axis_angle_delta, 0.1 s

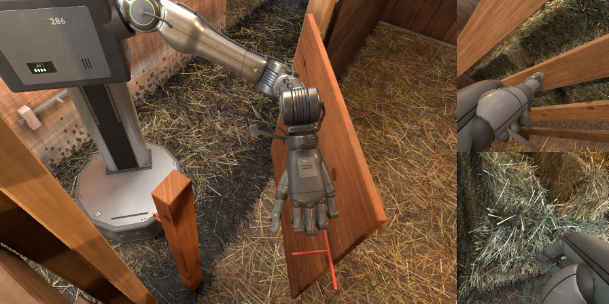R 568 -451 1290, 0 0 -100, 100 0 0, 114, tips 18 -13 147, 25 124 148, 5 125 149, -15 125 145, -33 123 122. L 694 541 1090, 19 6 -98, -98 12 -18, 0, tips 76 -113 95, 27 -79 115, 6 -81 122, -15 -76 116, -36 -68 100. Camera 936 312 1710, -57 15 -81, 20 98 4

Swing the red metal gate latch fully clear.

right position: 0.0 0.0 0.0; rotation: -0.59 -0.80 -0.11 0.1
left position: 0.2 1.9 -6.8; rotation: 0.35 -0.82 -0.46 5.0; thumb: 0.0 0.0 0.0; index: 0.0 0.0 0.0; middle: 0.0 0.0 0.0; ring: 0.0 0.0 0.0; little: 0.0 0.0 0.0
